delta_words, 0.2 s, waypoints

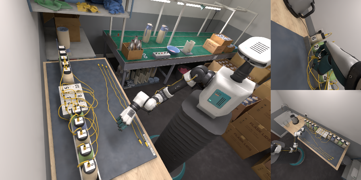R 57 735 427, -52 83 -19, -22 -34 -91, 0, tips 18 36 106, 20 56 108, 7 45 63, -10 43 56, -22 42 51. Base. Camera 870, 15 68 71, 98 -21 0

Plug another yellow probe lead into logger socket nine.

R left 27 up 12 away 2 tipaway 4 ccw 7 tipleft 11t502513492i502487491m500500500r500500500l501499501 B500501500
